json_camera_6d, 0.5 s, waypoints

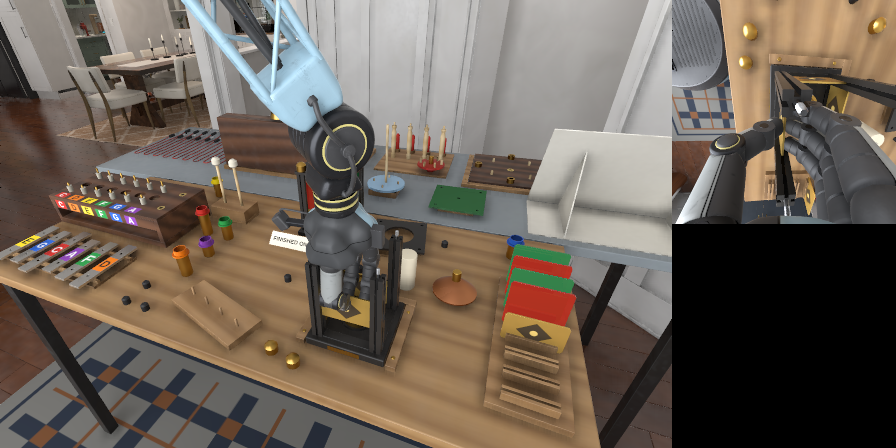R 16 115 594, 8 79 61, 37 -59 72, 0, tips 0 -11 176, 30 10 178, 0 10 178, -30 9 178. Base. Camera 541, -4 -85 -53
{"arm": {"position": [0.016, 0.115, 0.594], "rotation": [-0.926, -0.165, 0.340, 0.369, -0.588, 0.720], "gripper": 0.000, "thumb": [0.000, -0.011, 0.176], "index": [0.030, 0.010, 0.178], "middle": [0.000, 0.010, 0.178], "ring": [-0.030, 0.009, 0.178]}, "base": [0.000, 0.000, 0.000]}

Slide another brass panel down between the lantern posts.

{"arm": {"position": [0.018, 0.155, 0.617], "rotation": [-0.926, -0.164, 0.341, 0.369, -0.589, 0.719], "gripper": 0.000, "thumb": [0.000, 0.002, 0.170], "index": [0.030, 0.003, 0.175], "middle": [0.000, 0.003, 0.174], "ring": [-0.030, 0.002, 0.175]}, "base": [0.000, 0.000, 0.000]}
